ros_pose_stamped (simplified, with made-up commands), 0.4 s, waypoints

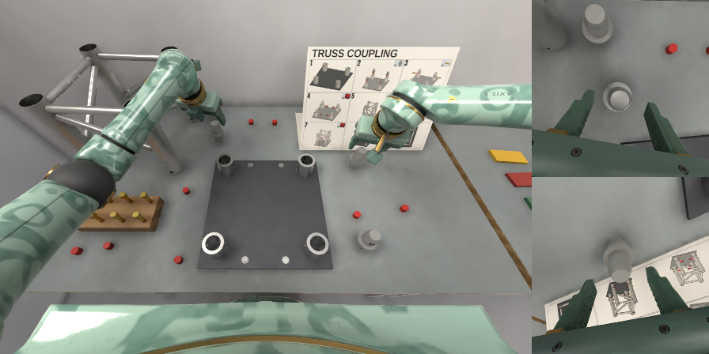R 540 -283 100, 33 -9 -94, 26 96 0, 64. L 654 171 102, 34 -11 -93, -26 -97 2, 64. Base. Head 0 57. Camera 150 0 544, 54 0 -84, 0 -100 0
right_pose: {position: {x: 0.5396, y: -0.2833, z: 0.1001}, orientation: {x: 0.131, y: 0.976, z: -0.023, w: 0.171}}
right_gripper: {position: 0.0641}
left_pose: {position: {x: 0.6538, y: 0.1712, z: 0.1016}, orientation: {x: 0.975, y: -0.128, z: 0.179, w: 0.032}}
left_gripper: {position: 0.0641}
base: {forward: 0.0000, left: 0.0000, turn_left: 0.000}
head: {pan: 0.002, tilt: 0.996}

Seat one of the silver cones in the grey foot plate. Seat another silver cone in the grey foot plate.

right_pose: {position: {x: 0.5461, y: -0.2847, z: 0.0638}, orientation: {x: 0.130, y: 0.976, z: -0.022, w: 0.172}}
left_pose: {position: {x: 0.6600, y: 0.1701, z: 0.0636}, orientation: {x: 0.975, y: -0.128, z: 0.178, w: 0.032}}
base: {forward: 0.0001, left: 0.0002, turn_left: 0.000}
